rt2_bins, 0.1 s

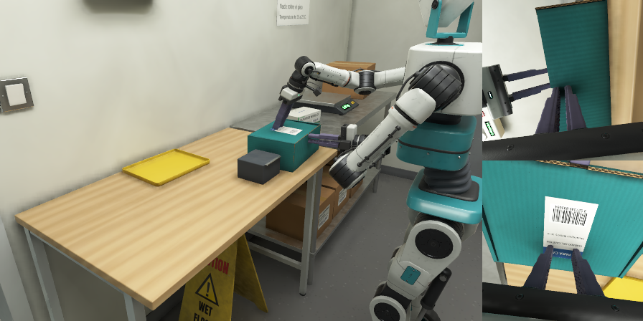R 605 1 130, 38 2 -92, -6 100 0, 36. L 459 -9 95, 100 7 -6, -6 0 -100, 10. Base. Camera -45 1203 536, 53 -76 -38, -82 -57 -1

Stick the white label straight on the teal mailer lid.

0 127 128 128 128 128 128 184 128 128 128 128 128 128 235 128 128 128
